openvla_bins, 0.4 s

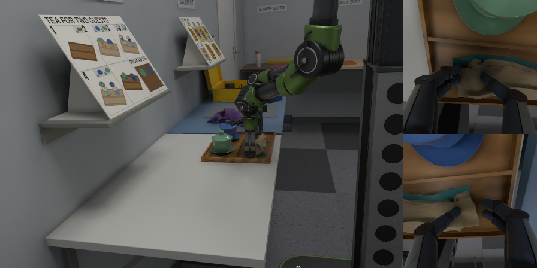R 251 1 1579, 6 96 26, 25 -27 93, 36, tips 0 -24 145, 12 30 147, -12 29 147. L 200 61 1393, 8 95 32, 25 -33 91, 33, tips 0 28 146, 12 -23 146, -12 -22 146. Base. Camera 511, -7 -95 -29

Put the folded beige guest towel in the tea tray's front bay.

139 75 123 136 122 146 115 128 115 128 128 135 128 128 135 128 133 84 98 130 122 148 125 128 139 128 128 119 128 128 119 128 128 128 128
